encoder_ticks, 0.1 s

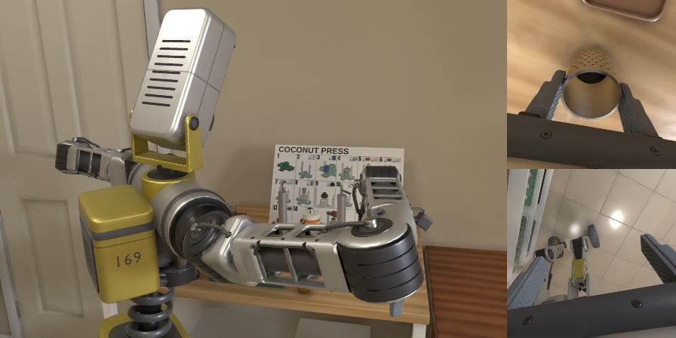R joints 132 69 -122 128 -74 88 -121, 330 -270 214, 0 0 -100, -7 -100 0, 110. L joints 91 119 -107 116 82 -75 -125, 201 521 64, 0 0 -100, 84 -55 0, 60. Torso joints 461. Base. Camera -223 -931 720, 41 86 -30, 90 -44 -3
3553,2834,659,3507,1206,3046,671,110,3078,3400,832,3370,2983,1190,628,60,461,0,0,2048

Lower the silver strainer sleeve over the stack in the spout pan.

3553,2835,659,3507,1206,3046,671,110,3078,3403,843,3373,2987,1181,627,52,461,0,0,2048
